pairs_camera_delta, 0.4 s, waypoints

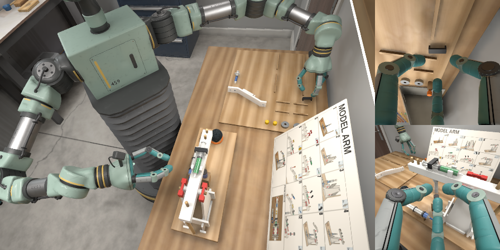R -60 111 622, 96 -14 22, 17 98 -12, 20, tips 0 -18 146, 15 9 147, -16 9 147. L 510 -146 919, 10 78 62, 92 -31 24, 47, tips 0 31 146, 27 -15 147, -27 -16 147. Base. Camera 799, -13 -58 -81

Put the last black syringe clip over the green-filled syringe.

R: position x=+0 y=+0 z=+0 grip=-1 thumb thumb_x=+0 thumb_y=+1 thumb_z=+0 index index_x=+0 index_y=+0 index_z=+0 middle middle_x=+0 middle_y=+0 middle_z=+0 | L: position x=+1 y=+10 z=+8 grip=+1 thumb thumb_x=+0 thumb_y=+1 thumb_z=+0 index index_x=+0 index_y=+0 index_z=+0 middle middle_x=+0 middle_y=+0 middle_z=+0 | base forward=+0 left=+0 turn_left=+0.0
